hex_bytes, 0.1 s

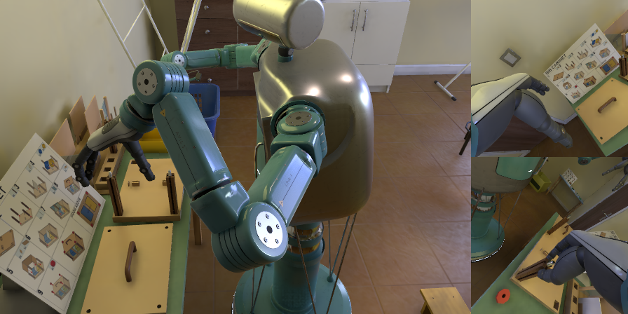R -200 697 1176, -4 100 0, 4 0 -100, 11, tips 15 28 125, 15 64 126, 7 44 63. L -224 457 597, 0 100 0, 100 0 3, 96, tips 15 12 123, 21 -106 124, 4 -106 125. Base. Camera 1597, 0 57 82, 100 1 0

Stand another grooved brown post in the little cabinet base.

800800800800800800CD77FF7E68008008218008007ED81A800800800800800800000800800800800800800800800800800800800
